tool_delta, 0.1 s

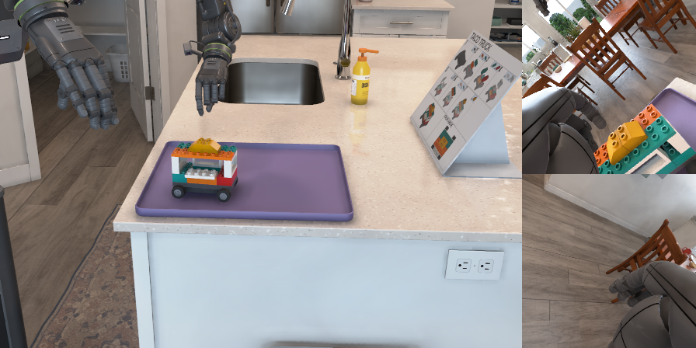R -221 249 779, 0 100 0, 76 0 -64, 81, tips 13 -10 103, 18 89 104, 3 90 105, -11 90 102, -24 88 86. L -117 422 1318, -3 98 -20, 15 20 97, 39, tips 12 -4 97, 12 -75 98, 6 -36 62, -8 -34 53, -18 -34 48. Base. Camera 588, 0 40 92, 100 -1 0

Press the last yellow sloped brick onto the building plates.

R500500500 L511524470500501500501t500500500i500500500m500500500r500500501l500500501 B500500500
